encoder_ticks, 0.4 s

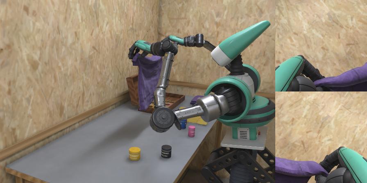R joints 119 74 -72 125 57 -59 53, 527 -206 479, 70 12 -71, 70 13 71, 0, tips 18 46 121, 20 63 127, 4 60 126, -12 53 122, -28 54 109. L joints 74 41 -19 126 39 -87 34, 526 174 479, 69 -13 -71, -70 12 -71, 0, tips 15 -39 125, 22 -49 125, 6 -49 126, -12 -47 122, -28 -49 109. Torso joints 225. Base. Camera -134 1427 690, 44 -86 -26, -89 -46 2
3402,2885,1226,3476,2697,1378,2651,0,18,46,121,20,63,127,4,60,126,-12,53,122,-28,54,109,2889,2518,1834,3481,2489,1063,2439,0,15,-39,125,22,-49,125,6,-49,126,-12,-47,122,-28,-49,109,225,0,0,2048

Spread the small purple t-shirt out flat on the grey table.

3401,2916,1234,3485,2719,1388,2631,0,19,69,109,20,41,118,5,48,121,-12,53,122,-28,54,109,2904,2504,1817,3493,2477,1042,2455,0,20,-74,107,18,-30,116,5,-37,120,-12,-48,122,-28,-49,109,225,6,12,2048
